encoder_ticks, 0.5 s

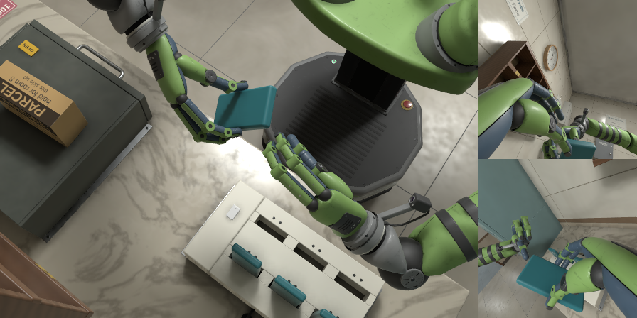R joints 28 38 53 80 4 58 10, 631 -62 383, -51 69 -52, 86 46 -23, 63, tips 13 23 147, 24 101 144, 6 101 144. L joints 23 48 34 82 79 75 -81, 671 57 421, -32 -95 -1, -61 22 -76, 37, tips 15 -15 146, 23 -68 144, 6 -67 144. Torso joints 498. Camera 928 158 1024, -30 -22 -93, -60 80 1
2365,2485,2650,2958,2090,2704,2157,63,13,23,147,24,101,144,6,101,144,2315,2592,2432,2983,2950,2896,1123,37,15,-15,146,23,-68,144,6,-67,144,498

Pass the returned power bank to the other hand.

2285,2403,2516,2998,2054,2610,2415,48,14,36,147,23,94,144,6,94,144,2369,2565,2444,3019,2930,2916,840,37,15,-14,146,24,-68,144,6,-67,144,498
